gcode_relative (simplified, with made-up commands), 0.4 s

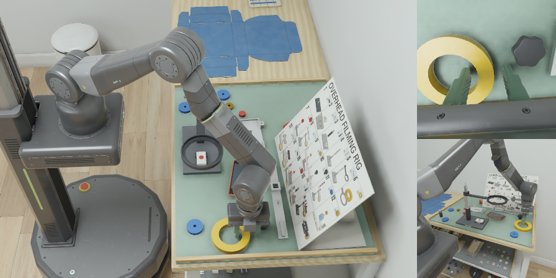R 542 -381 31, 0 -1 -100, 100 0 0, 44. Base. Camera 411 -1125 1285, 2 66 -75, 100 -4 -1

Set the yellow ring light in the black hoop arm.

G91 G1 X0.0 Y0.0 Z0.0 A0.1 B0.1 C0.0 S16.5
